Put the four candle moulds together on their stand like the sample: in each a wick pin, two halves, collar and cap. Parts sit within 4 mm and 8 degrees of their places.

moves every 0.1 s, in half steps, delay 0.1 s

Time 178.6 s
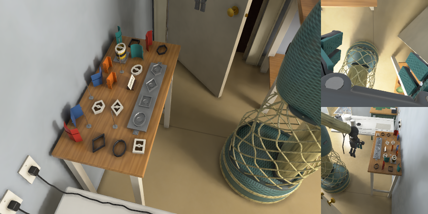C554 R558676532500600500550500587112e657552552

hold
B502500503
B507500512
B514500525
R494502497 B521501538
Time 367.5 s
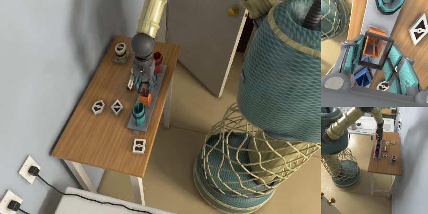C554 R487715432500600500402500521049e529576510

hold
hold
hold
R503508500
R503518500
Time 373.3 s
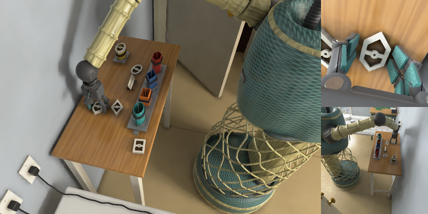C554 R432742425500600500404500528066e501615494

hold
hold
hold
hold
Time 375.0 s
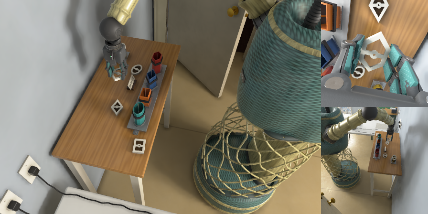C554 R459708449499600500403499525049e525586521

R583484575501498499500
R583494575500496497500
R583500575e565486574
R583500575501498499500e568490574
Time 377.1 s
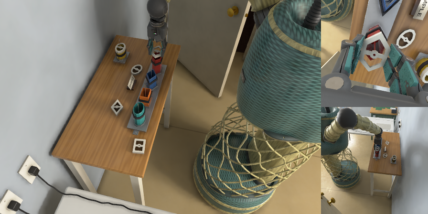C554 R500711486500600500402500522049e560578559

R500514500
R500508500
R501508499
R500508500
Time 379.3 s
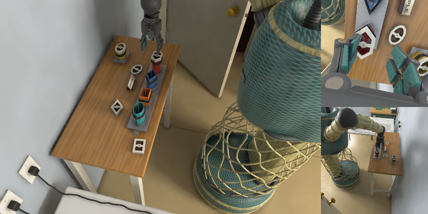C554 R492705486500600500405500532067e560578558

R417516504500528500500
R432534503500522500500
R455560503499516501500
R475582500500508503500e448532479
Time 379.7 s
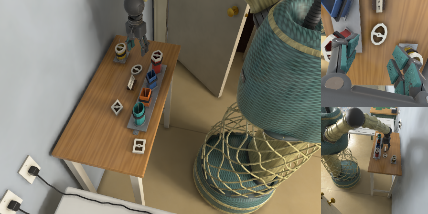C554 R475710487501600500413501549067e549580551

R490588501e451534482
R500582500e458532483
R501560499
R501538499
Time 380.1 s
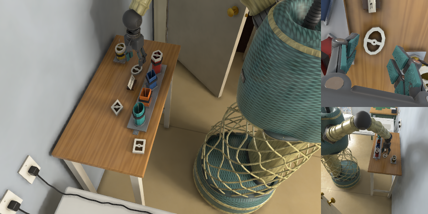C554 R473728488500600500414500551067e538587547

R503516500
hold
hold
hold
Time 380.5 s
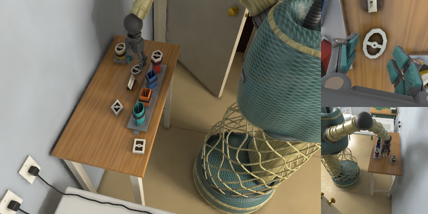C554 R473732488500600500414500551067e536589546

R500518497
R500536497
R500542497
R500534497500498500500
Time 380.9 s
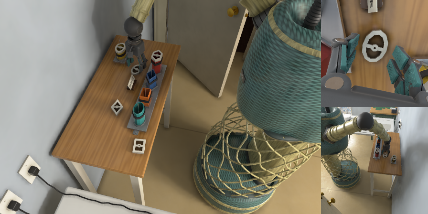C554 R473737487500600500414500551067e534591544

R500526500e486518500
R500520500
hold
hold
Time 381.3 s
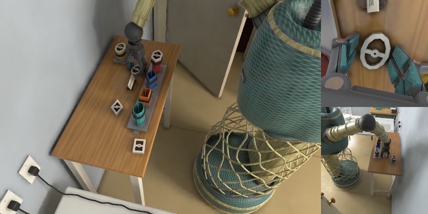C554 R473742487500600500413500550067e530594543

hold
R501498499500500500481
R500500500
hold
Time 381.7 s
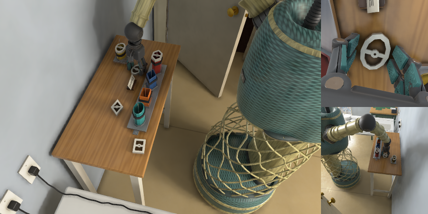C554 R473742487500600500413500550061e530594543

hold
R501500499500500500495
R500500500500500500494
hold
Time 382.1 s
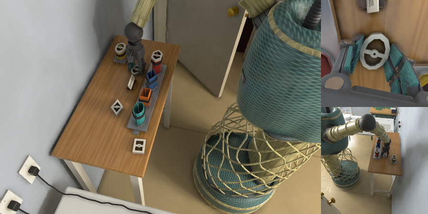C554 R473742487500600500413500550051e530594543

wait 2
R501488499
R500474497
R501448490
R503428480500498500500e531468509
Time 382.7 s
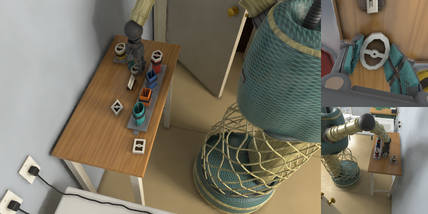C554 R473738487500600500413500550051e531593544

R504408462500496500500e534460500
R509400441501494499500e528456486
R509400415501490499500
R510408397500488500500
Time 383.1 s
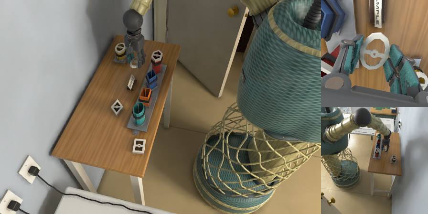C554 R474718477500600500412499547051e538584543

R511430387499488499500
R514452384499488499500e483480438
R511476384499486499500e472490432
R511492384499486499500e466496424
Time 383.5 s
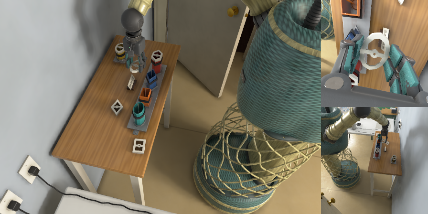C554 R477705453500600501408500538051e538576530

R513500383500488500500e463500418
R514502381499488501500e466502418
R513500385497488500500e468504419
R513502391499488499500e470508422
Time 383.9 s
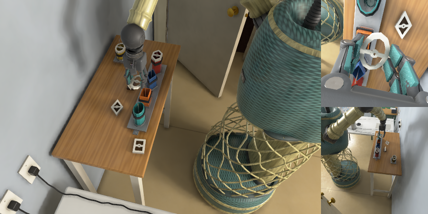C554 R479704428500600501404500529051e531575513

R509502407499488501500e477508432
R509506424499490501500e482510445
R506506449
R504508470499498499500
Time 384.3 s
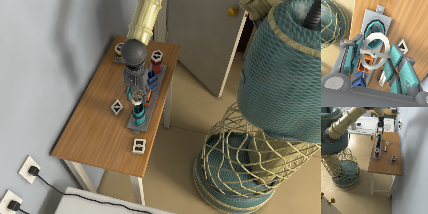C554 R481705409500600500402500522051e525577497

R501506487
hold
hold
hold
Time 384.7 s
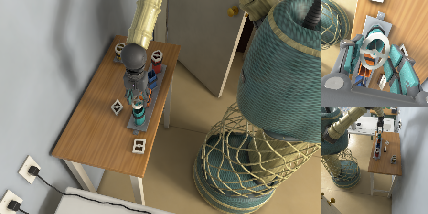C554 R482706407501600500402501521051e524578494

R500504500
R499510499
R499516499501498501500
R499518499
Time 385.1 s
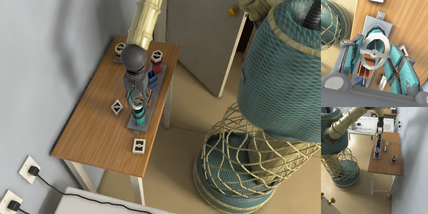C554 R481707407500600500402500521051e523578494

R500522500
R500526500
R500528500
R501526499
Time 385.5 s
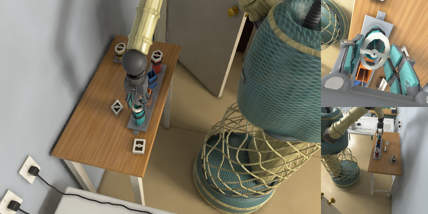C554 R481713407500600501402500520051e522580491

R501520499
R500514500
R499510501
R500508500
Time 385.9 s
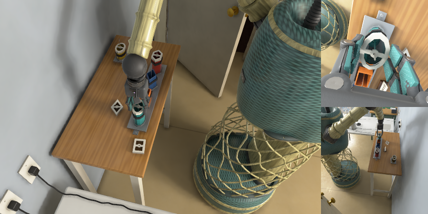C554 R481717407500600501402500520051e520581489

R501506499
R501506499e494506506
Re496506507
hold
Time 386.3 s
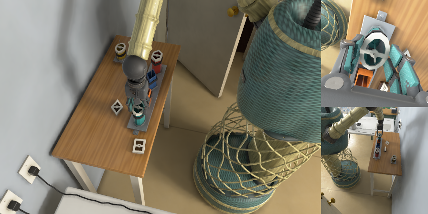C554 R481718406500600501402500520051e520582489

hold
hold
R500500500500500500513
hold
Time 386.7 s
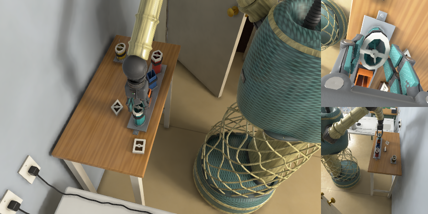C554 R481718406500600500402500520051e519583490

hold
hold
hold
hold
R500488500
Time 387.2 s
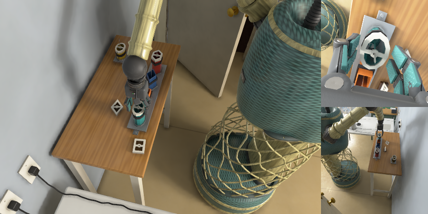C554 R481718407500600500402500520064e519583490

R501476499
R501472493
R501478482500498500500
R501488459500496500500
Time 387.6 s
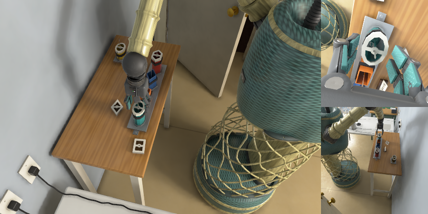C554 R481714406500600500402500520064e521581490

R503496438500492500506
R506504415500490500500e483520441
R506512401500488500500
R504530405500488500500
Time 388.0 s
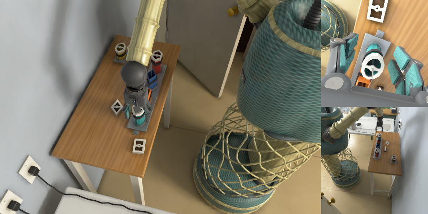C554 R482713391500600500401500514070e519583482

R506550418499490499500
R504568442497492500500e473548439
R501574465e476546453
R500558483499498501500e483534469
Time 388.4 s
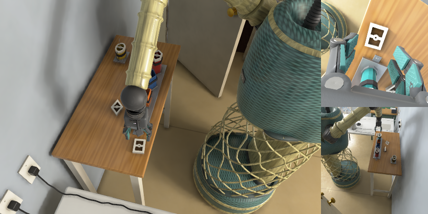C554 R483725375501600500400500507070e514591466

R500536494e490520484
R501516501e496508496
hold
hold
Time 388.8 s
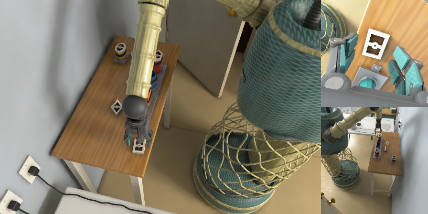C554 R483732374500600500400500507070e511597461

hold
R499518499
R499536499
R500540497
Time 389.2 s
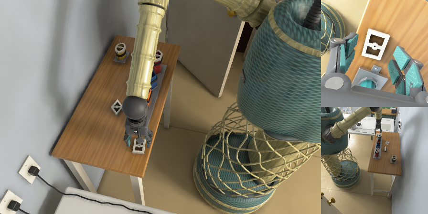C554 R483734374500600500400500507070e511597461

R500534497500500500494
R500526500
R500518500
R500510500
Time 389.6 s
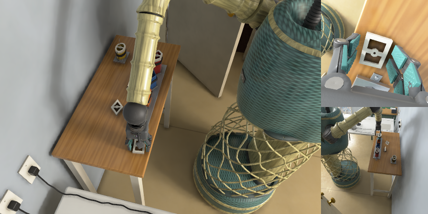C554 R482741374500600500400500507064e509601458

hold
hold
R500498500500500500479
hold
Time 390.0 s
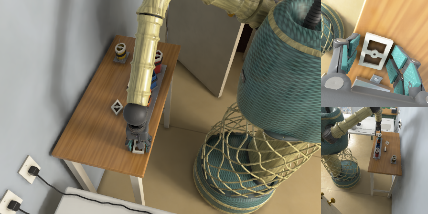C554 R482742374500600500400500507064e509602457

R500500500
hold
hold
R500500500500500500494
hold
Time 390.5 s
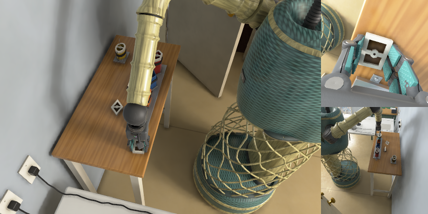C554 R482742374500600500400500507047e509602457

hold
R500488500
R500470500e504488513
R500442500e511474523
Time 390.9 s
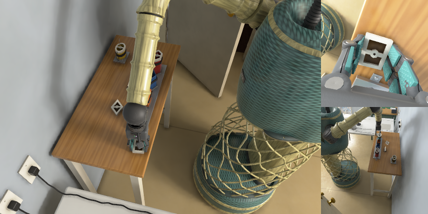C554 R482740374500600500400500507047e509601457

R501418501e518460530
R501400504e524448535
R503394514e527444544
R503400534501502499500e530446558
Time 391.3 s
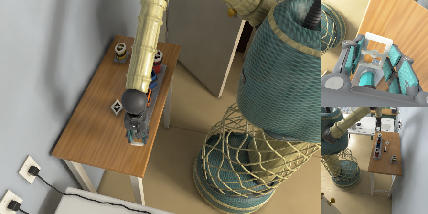C554 R482722374500600500400500507047e513593464

R504412558501504499500e531448574
R506436585500506500500e530454586
R508462607500508500500e530460595
R510484620501510499500e528470599
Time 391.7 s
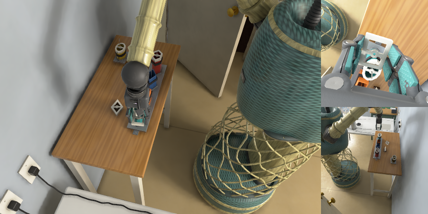C554 R484705389499600500401499510047e520581479

R510496623501510499500e527478598
R508500624501510499500e530482598
R510502620501508499500e532484595
R508502605501506499500e530488581
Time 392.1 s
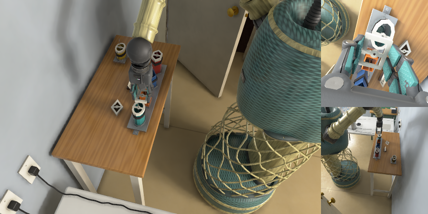C554 R486704415500600499402500517047e527576500

R506504585501506499500e527492564
R504506558e518496541
R503510534503504500500e508500523
R501506516501502501500e503500508
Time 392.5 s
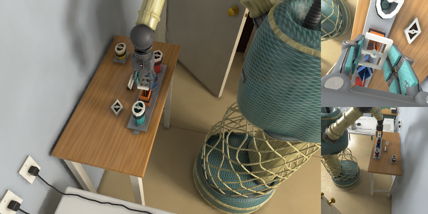C554 R487705431500600499402500521047e532574515

hold
R500500500
hold
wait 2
R501504499
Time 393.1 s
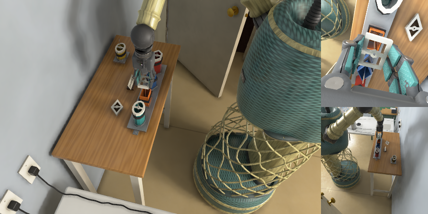C554 R487706433500600500402500521047e533574516

R500510497
R500516497
R500520500
R500526500
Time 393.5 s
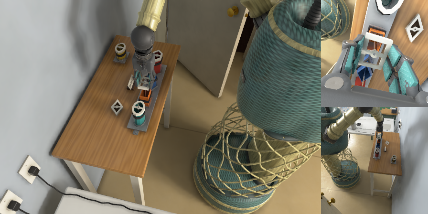C554 R487708432500600500402500521047e532575515

R500530500
R501534499
R501534499
R500534500e482516490
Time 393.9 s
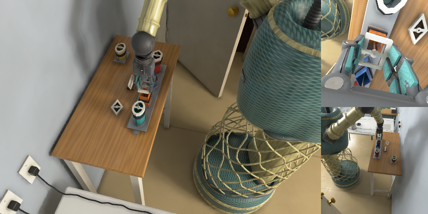C554 R487714432500600500402500521047e529577512

R500532500
R500524500
R501514499
R501508499
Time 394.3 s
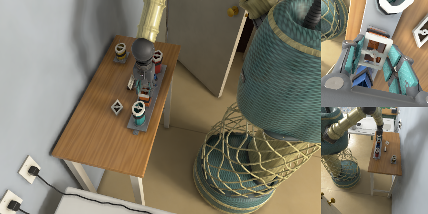C554 R487721432500600500402500521047e526580510

R500508500
R500508500
R500506500
hold
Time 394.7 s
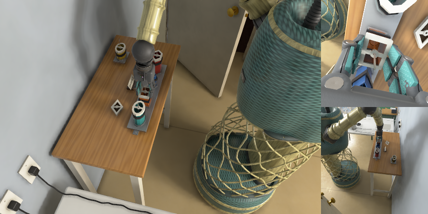C554 R487723432500600500402500521047e525580509

hold
R500500500500500500512
hold
hold
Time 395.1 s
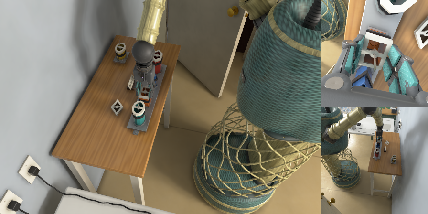C554 R487723432500600500402500521050e525581509

hold
hold
hold
R501486499
R501468499
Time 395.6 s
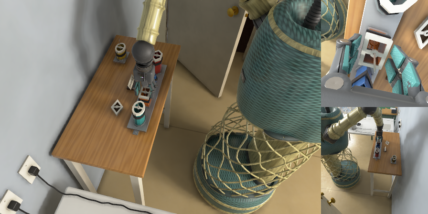C554 R487723432500600500402500521059e524581509

R501440499e525480525
R500424500e533476533
R492430500500498500500e527482527
R480452494500496500500
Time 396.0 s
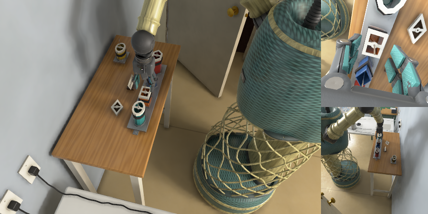C554 R487710432499600500402500521059e530576514

R455476489501490499500
R429494483501484499515
R405510476500478500500e449552486
R391524473500476500500e439566479
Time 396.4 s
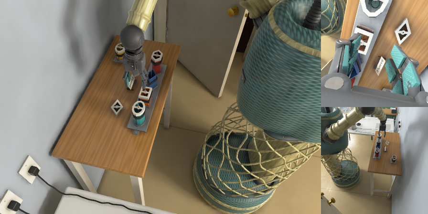C554 R476705430500600500401500512067e528578514

R398550477500478500500e436574470
R418578480499482501500e439574467
R446594486500486503500e449568469
R470594493500492503500e459558473
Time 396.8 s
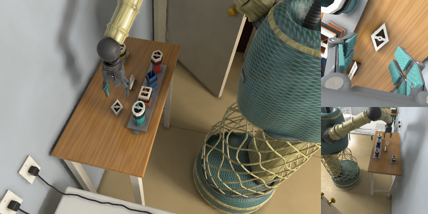C554 R456718425501600500400501497074e515594509

R489574497
R497546500
R503520500
hold
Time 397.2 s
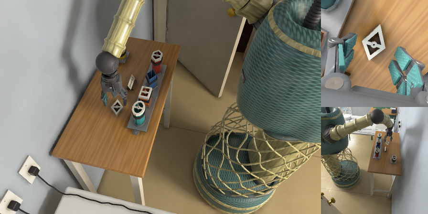C554 R453732425500600500400500495074e509603505

R501500499
hold
hold
hold
R500518500
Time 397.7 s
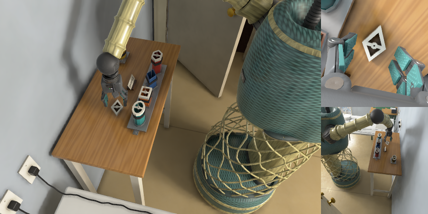C554 R454732425500600500400500495074e508603504

R501536499
R501542499
R500534500500500500494
R501526501e492520500
